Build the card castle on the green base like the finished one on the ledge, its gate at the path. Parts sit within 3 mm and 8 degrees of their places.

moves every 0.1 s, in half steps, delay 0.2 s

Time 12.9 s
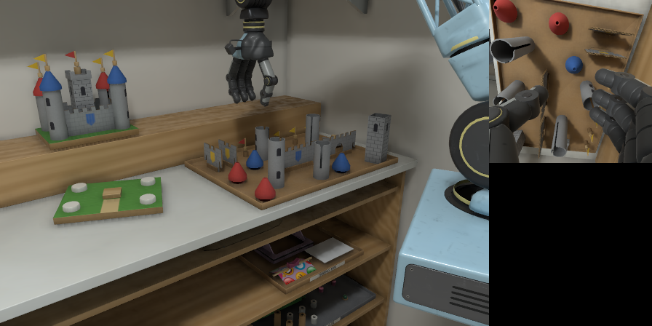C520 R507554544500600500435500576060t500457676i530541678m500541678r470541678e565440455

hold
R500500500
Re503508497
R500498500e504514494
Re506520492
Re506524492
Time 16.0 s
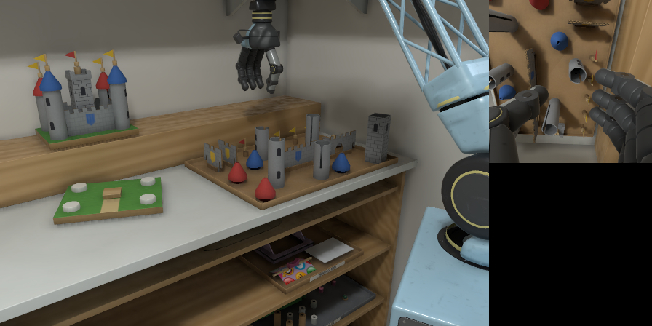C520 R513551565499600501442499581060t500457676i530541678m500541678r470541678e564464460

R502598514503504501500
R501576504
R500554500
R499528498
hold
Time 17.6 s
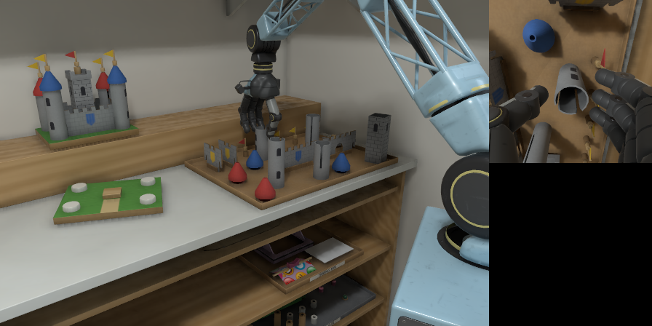C520 R514586570499600502444497583060t500457676i530541678m500541678r470541678e558473470

hold
Rt500502500i500498500m500498500r500498500
Rt500505500i500495500m500495500r500495500
Rt500509500i500491500m500491500r500491500
Rt500511500i500489500m500489500r500489500
Rt500503500i500499500m500499500r500499500
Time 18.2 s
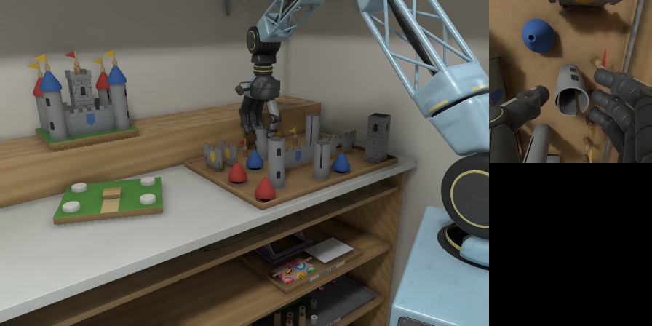C520 R514586570499600502444497583055t500460676i530538678m500538678r470538678e558473471

Rt500506499i500498500m500497500r500498500
Rt500507498i500498499m500496499r500498499
Rt500508498i500496499r500496499
R500496500t500507498i500496499m500494499r500496499
R499482498i500497500m500493499r500497500
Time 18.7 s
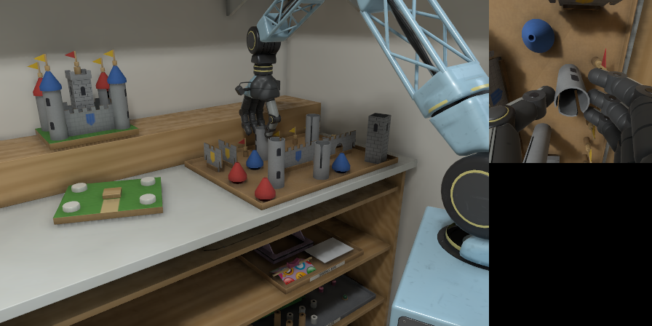C520 R514586570499600502444497583041t500468675i530530677m500533678r470530677e558473471

R497466497
R483446487500498500500m500492498
R465432476500494500500t500506499i500499500m500491498r500499500
R440424458500492500500i500499500r500499500
R423426445500490500500
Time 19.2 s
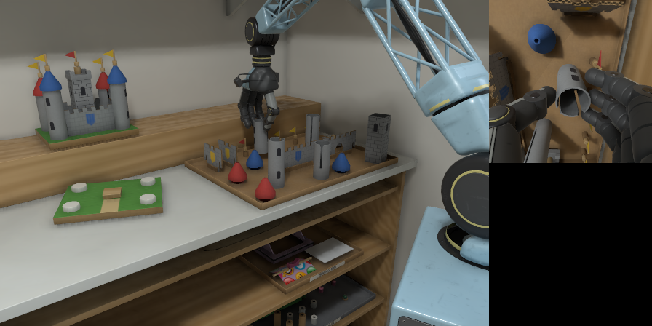C520 R510576567498600502443497582041t500469675i530527677m500533678r470527677e559470467

R410438435500488500500
R405450428500486500500
R400464425500484500500
R397472422500484500500
R397484422498484501500
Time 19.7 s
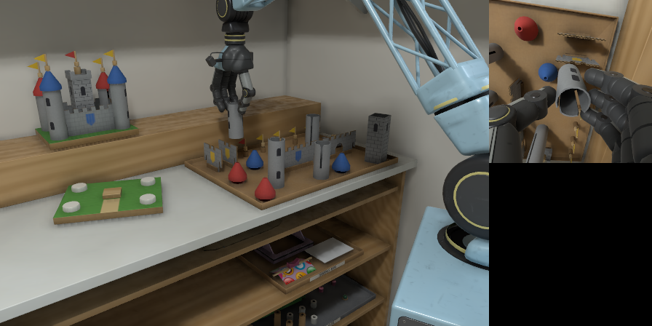C520 R487561550498600503434497575041t500469675i530526677m500533678r470526677e554466457

R398490419498484501500
R398494419500482500500
R398494417500482500500
R399494415500482500500
R401496414498482501500
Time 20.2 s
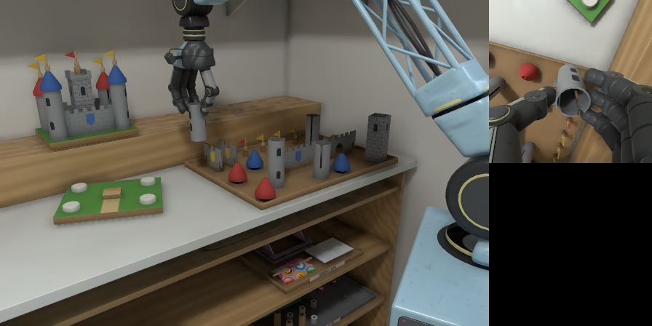C520 R463558532498600502424497565041t500469675i530526677m500533678r470526677e547467451

R403498414500482500500
R403502414500482500500
R402502412501484502500
R403502414499484503500
R403506414498484501500
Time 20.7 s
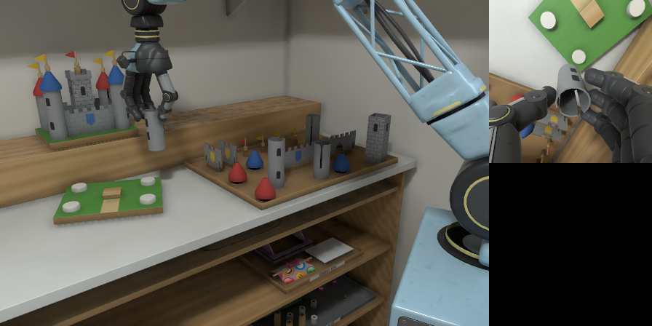C520 R437558509498600502415497552041t500469675i530526677m500533678r470526677e535471445

R403510414500486500500
R401512414501486502500
R403514416501488502500
R405524419498490501500
R413536425498492501500
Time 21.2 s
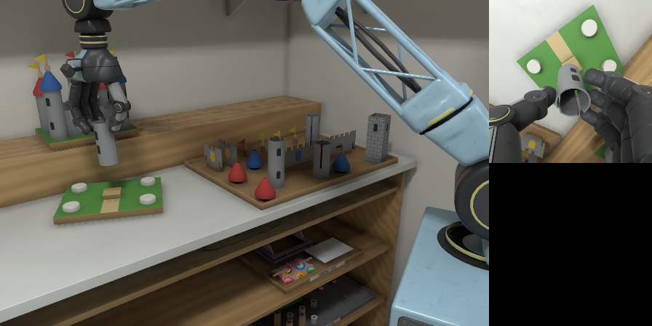C520 R412560487498600502408497540041t500469675i530526677m500533678r470526677e521480440

R433552444501494502500
R459560463501498502500
R480558483
R492550496
R503530501
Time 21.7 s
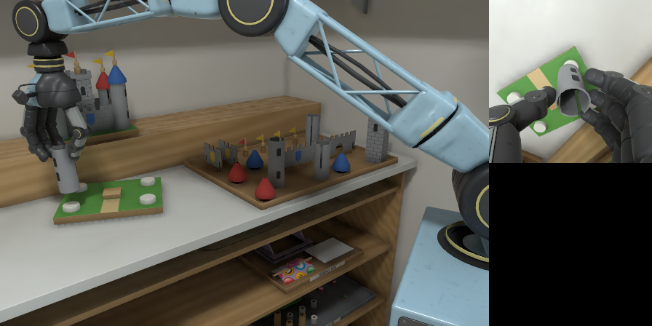C520 R394573472498600501407497536041t500469675i530526677m500533678r470526677e505495435

hold
hold
hold
hold
hold
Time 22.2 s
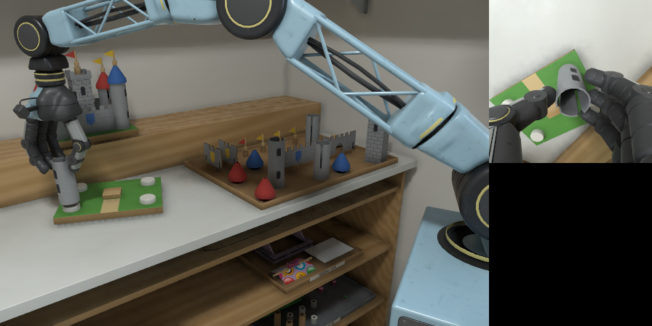C520 R394577472497600501407497536041t500469675i530526677m500533678r470526677e505495435

R501508504503500503500
R502516506504500505500
R503520503504500505500
R503518501i500499500m500490498r500499500
R500518500
R500514500
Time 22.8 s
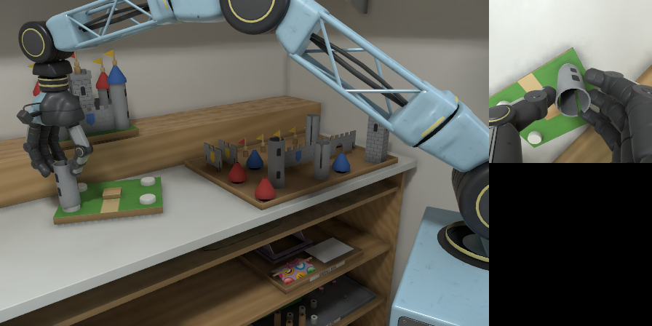C520 R395580473494600503407494536041t500469675i530526677m500533678r470526677e507493434

R500510500
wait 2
Rt500504499m500492498
Rt500501500m500497500
Rt500499500m500501500
Ri500501500r500501500
Rt500499500i500502500m500501500r500502500
R500496500t500499500m500501500
